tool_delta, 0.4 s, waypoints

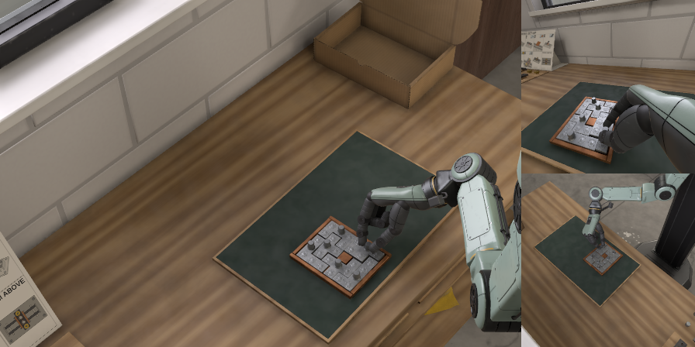R 153 1436 1084, -42 80 -43, -73 -2 68, 0, tips 20 43 148, 21 70 150, 8 54 76, -14 52 67. Base. Camera 1479, -4 74 67, 100 5 0

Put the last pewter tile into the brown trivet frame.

R497500503500499501500t502515495i503484494m500500500r500499500 B500500500
